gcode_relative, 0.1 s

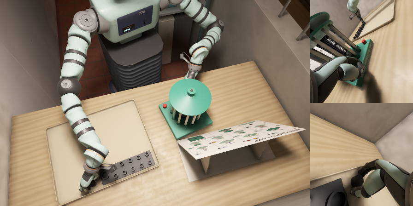R 664 -503 25, 0 1 -100, 37 -93 0, 42, tips 13 12 105, 20 67 106, 6 67 105. L 464 104 35, 3 -4 -100, -70 72 -5, 0, tips 28 -66 80, 24 -92 102, 4 -34 54. Base. Camera 905 -325 1000, -41 22 -89, 49 87 -1

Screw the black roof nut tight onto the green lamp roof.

T1 G91 G1 X-0.4 Y0.1 Z-1.1 A0.0 B0.0 C0.0 S42.1
